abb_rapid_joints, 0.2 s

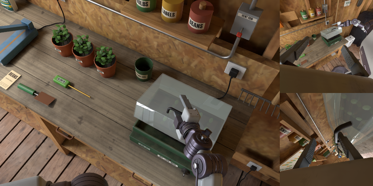R joints -46 42 60 118 -41 -9 -7, 388 -563 299, 91 -8 -42, -37 33 -87, 67. L joints 86 59 -24 139 -59 28 -71, 353 77 628, 20 -90 -38, -96 -11 -25, 104. Torso joints 932. Camera -82 -305 1237, 51 -11 -85, -24 -97 -1
T_ROB_R: MoveAbsJ [-45.5,42.4,59.6,118.4,-41.4,-9.3,-7.0], vmax, fine, tool0;
T_ROB_R: g_MoveTo 67.2;
T_ROB_L: MoveAbsJ [85.9,58.9,-24.5,138.8,-59.0,28.3,-71.5], vmax, fine, tool0;
T_ROB_L: g_MoveTo 104.0;
Set_torso [932.5];

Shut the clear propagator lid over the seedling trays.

T_ROB_R: MoveAbsJ [-44.0,34.1,56.4,119.8,-36.1,-7.4,-18.7], vmax, fine, tool0;
T_ROB_R: g_MoveTo 67.1;
T_ROB_L: MoveAbsJ [85.9,58.9,-24.5,138.8,-59.0,28.2,-71.5], vmax, fine, tool0;
